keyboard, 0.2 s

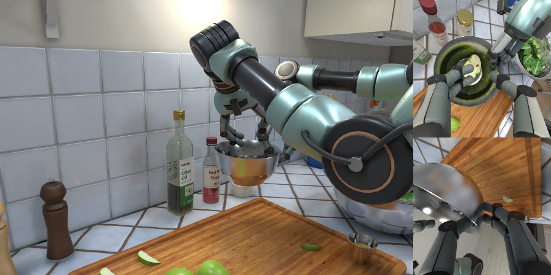R 168 219 686, -25 80 -55, 91 38 14, 0, tips 0 -8 145, 12 7 146, -12 5 145. L 101 156 656, 36 80 47, 93 -31 -20, 28, tips 0 22 145, 12 -23 146, -12 -23 146. Camera 410, 0 24 97, 100 -1 0

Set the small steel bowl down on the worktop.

R> index 0 -1 -1 middle 0 1 1 L> d4 s5 k3 q10 l6 z4
